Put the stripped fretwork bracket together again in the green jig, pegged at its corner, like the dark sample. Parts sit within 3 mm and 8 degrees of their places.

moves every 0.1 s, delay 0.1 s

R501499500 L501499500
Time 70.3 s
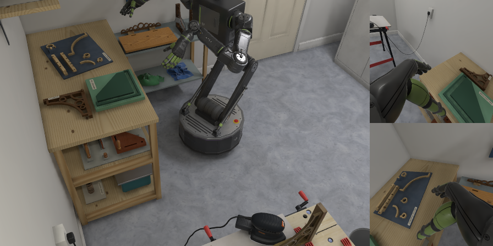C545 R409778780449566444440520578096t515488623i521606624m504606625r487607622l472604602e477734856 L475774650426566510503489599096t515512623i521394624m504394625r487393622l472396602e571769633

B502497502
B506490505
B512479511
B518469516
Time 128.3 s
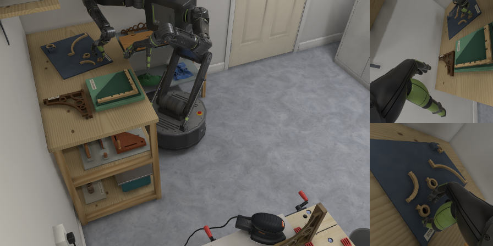C545 R363831739500600500414500552043t515518624i524576625m506576625r490540566l479539560e352756788 L445753611469591472585514449096t515512623i521394624m504394625r487393622l472396602e525752651

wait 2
R500503501
R500507501
R501509501
R501508500
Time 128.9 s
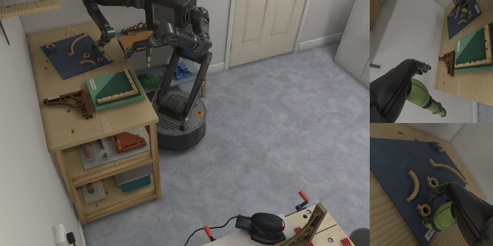C545 R363832739500600500414500552043t515518624i524576625m506576625r490540566l479539560e352756788 L445753611469591472585514449096t515512623i521394624m504394625r487393622l472396602e525752651

R501507500
R501505500
R501502501
R500500501
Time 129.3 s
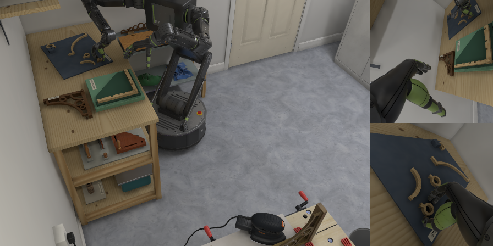C545 R363836739500600500414500552043t515518624i524576625m506576625r490540566l479539560e352758786 L445754611469591472585514449096t515512623i521394624m504394625r487393622l472396602e525752651

hold
hold
Rt500505500i500495500m500496500
hold
Ri500495500
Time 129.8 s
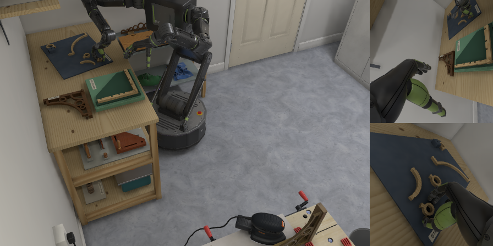C545 R363836739500600500414500552041t515519624i524575625m506575625r490540566l479539560e352758787 L445753611469591472585514449096t515512623i521394624m504394625r487393622l472396602e525752651

Rt500504500i500495500m500496500
Rt500503500i500496500m500496500
Rt500503500m500496500
Rt500507498i499496499r500500499l500500499
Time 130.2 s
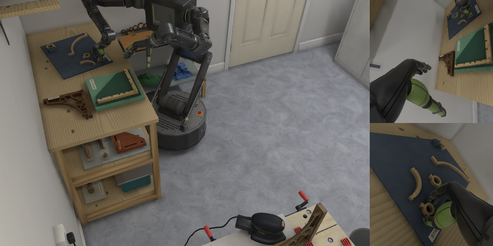C545 R363836739500600500414500552030t515524624i524568625m506570625r490540566l479539560e352758787 L445753611469591472585514449096t515512623i521394624m504394625r487393622l472396602e525752651

Rt501518496i499491498m500493498r500500497l500500497
Rt502525492i498487496m500490496l501500497
Rt502520494m500491497r500500497
Rt502517495i499488497r500500497l501501497
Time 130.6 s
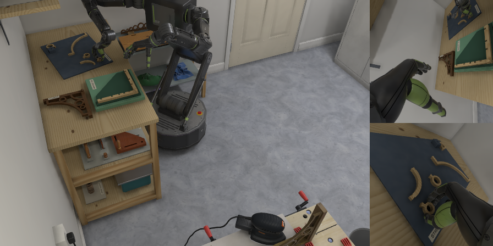C545 R363836739500600500414500552024t515528624i524568625m506567624r490540564l479539558e352758787 L445753611469591472585514449096t515512623i521394624m504394625r487393622l472396602e525752651

Rt502512497i499491498m500495499r500500497
Rt501507499i499494499m500498500r500500497
R501498500t501503500i499496500m500499500r500500497l500500498
R501492500t501502500m500499500r500501498e499495499
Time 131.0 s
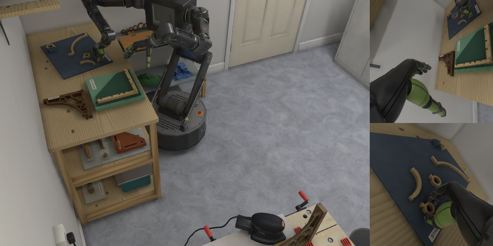C545 R363836739500600500414500552024t515528624i524567625m506567625r490540561l479540555e352758787 L445753611469591472585514449096t515512623i521394624m504394625r487393622l472396602e525752651

R501483499i499496499l500501499e500491502
R501472496t501503499i499497499m500500499r499501500e500488502
R501465488500498500500t501502499m500501500r499501502l500500501e501485495
R501464473500496501500i500498499l500499502
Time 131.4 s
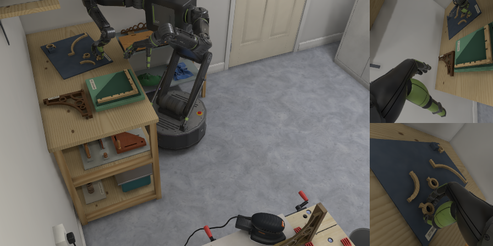C545 R363829738500600499414500552026t515526625i524567626m506567625r490541559l479541553e352755787 L445754611469591473585514449096t515512623i521394624m504394625r487393622l472396602e525752651

R501469460500494501500t501502500r500500503l500499503
R502477451500492500500t501505499i500497499m500499499
R503483448500492500500t501508499i499495499m500497499r500500499l501500500
R504489447500491500500t501509498r500500497l501501498
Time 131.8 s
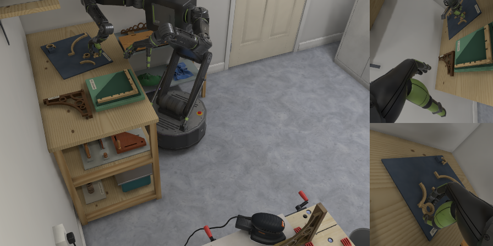C545 R363816722500600499410500544027t515525624i524567625m506568625r490541562l478540556e353749776 L445754611469591472585514450096t515512623i521394624m504394625r487393622l472396602e525752651

R505493447499490501500t501510498i499494499m500497500e513493458
R507495446499490501500t501508498r500501497l500501498e516494457
R508495446499490501500t500507499i500495499r500501497l500500498e518496459
R510496447499489500500t500505499m500499499r500501498l500500498
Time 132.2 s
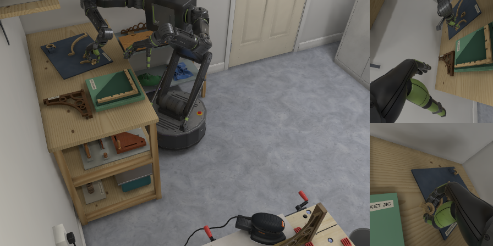C545 R365813699499600500405499531025t516527624i524567626m506567625r490541559l479541554e359746758 L445754611469591472585514450096t515512623i521394624m504394625r487393622l472396602e525752651

R512498448499489500500t500503499i499496499l500500499
R515499448499488501500t500502499i499497499m500500499r500500502l500500501
R518499448499487501500r500499503l501499502
R521500450499486500500t501504499r500499503l501499503
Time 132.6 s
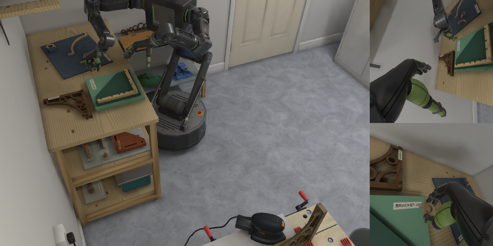C545 R370812675499600500401499515026t515526624i524567625m506567624r490542557l478541552e368747741 L445754611469591472585514450096t515512623i521394624m504394625r487393622l472396602e525752651

R524502452498486500500t501509498i500495499m500498500r500500501l501500501e530504468
R529503455498485501500t502513497i499493498m500496499r500501499l500501499
R534505459498484501500t502515497i499492498m500495499r500501498
R538511466499483500500t502513497r500501497l500500498
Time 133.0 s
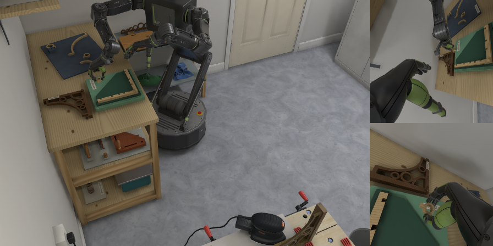C545 R380813654499600499400499494025t515527624i524567625m506567624r490542560l479541554e381748727 L446754611469591472585514450096t515512623i521394624m504394625r487393622l472396602e525752651

R538517473499484500500t501511498m500496499l500501498
R529522483498489501500t501509498i499494499m500497499r499501498e521513486
R516523493498494500500t501507498i499495499m500498499
R505514499499497500500t501505499i499496499m500499500
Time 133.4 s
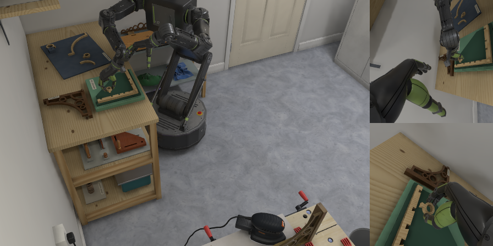C545 R396820641499600498404498473024t515527624i524567625m506566625r490543557l478542552e392754719 L446754611469591473585514450096t515512623i521394624m504394625r487393622l472396602e525752651

R501504501t501503499i499497499r500500501l500499501
Rm500499500r500499502
Rl501499502
Rt500506499i500496499
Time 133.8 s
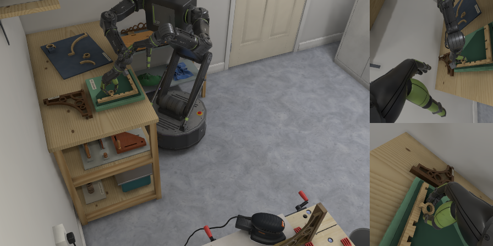C545 R397824640499600497404498471026t516526624i524567625m506567625r490543558l478541552e393756718 L445754611469591473585514449096t515512623i521394624m504394625r487393622l472396602e525752651

Rt500508499i499494499m500498499l501500500
R499499502t500510498m500497499r500501499l500500499
R498499502t501509498r500501498l500501498
Rt501507499i499495499m500498500
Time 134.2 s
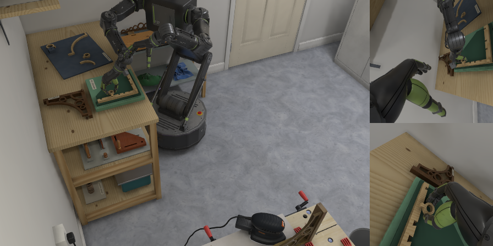C545 R397824640499600497404498471025t515526624i524567625m506566625r490542558l478541553e393756718 L446754611469591473585514450096t515512623i521394624m504394625r487393622l472396602e525752651

Rt501505499i500496499m500499500
Rt501503499i500497499r500499501l501499501
Rt501502499m500500499r500499502l501499502
Rt500501500i499498500m500501500r500499503l501499503
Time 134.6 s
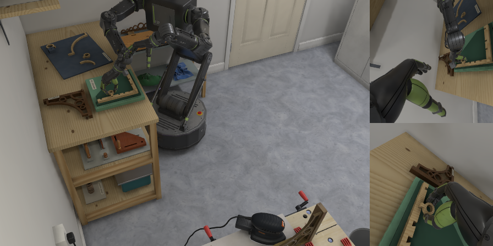C545 R397824640499600497404498471026t515526624i524567626m506567625r490543557l478542552e392756718 L446754611469591473585514449096t515512623i521394624m504394625r487393622l472396602e525752651

R499500502501498500500t500503500i499497500r500499503l500499503
R498501502502498500500t500508499i499496499m500498500
Rt501510498i499495498m500497499r500500499l500500499
R500500501t501507499i500496499r500501497
